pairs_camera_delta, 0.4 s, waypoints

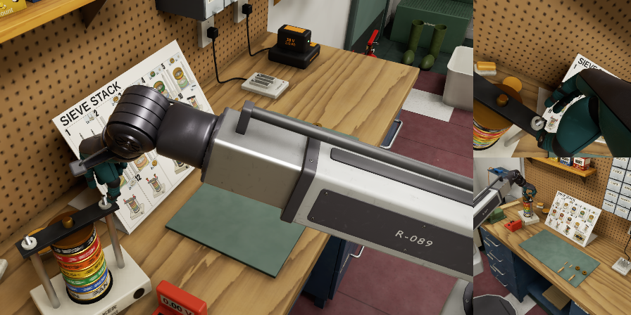R -225 52 774, -8 77 63, -65 -52 55, 34, tips 15 23 122, 24 72 123, 6 72 123, -8 31 78, -18 32 69. Base. Camera 794, 0 -77 -64

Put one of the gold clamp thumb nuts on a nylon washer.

position x=+8 y=-14 z=-9 rotation rx=+0.3 ry=+2.9 rz=-3.4 grip=+1 thumb thumb_x=+0 thumb_y=+0 thumb_z=+0 index index_x=+0 index_y=+0 index_z=+0 middle middle_x=+0 middle_y=+0 middle_z=+0 little little_x=+0 little_y=+1 little_z=+2 | base forward=+0 left=+1 turn_left=+0.0
